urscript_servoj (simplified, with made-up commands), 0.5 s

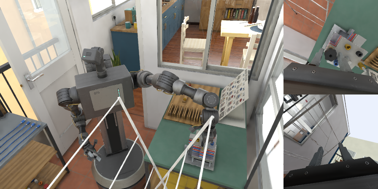R joints -33 -4 0 108 -21 47 116, 344 -174 785, 81 19 55, -31 -67 68, 50. L joints 119 3 132 62 65 45 -89, 633 425 965, 0 0 -100, -90 43 0, 47. Torso joints 625. Base. Camera 1220 -91 1862, -77 23 -59, 33 94 -6
right: servoj([-0.5813, -0.0623, 0.0007, 1.8911, -0.3690, 0.8217, 2.0188])
right: rq_move(139)
left: servoj([2.0782, 0.0456, 2.2952, 1.0839, 1.1357, 0.7855, -1.5580])
left: rq_move(146)
set_torso([0.625])
set_base([0.000, 0.000, 0.0000])

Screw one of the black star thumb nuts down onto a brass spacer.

right: servoj([-0.5831, -0.0631, 0.0010, 1.8979, -0.3688, 0.8172, 2.0202])
left: servoj([2.0872, 0.0450, 2.3023, 1.0945, 1.1233, 0.7906, -0.5335])
set_torso([0.623])
set_base([0.000, 0.000, -0.0001])
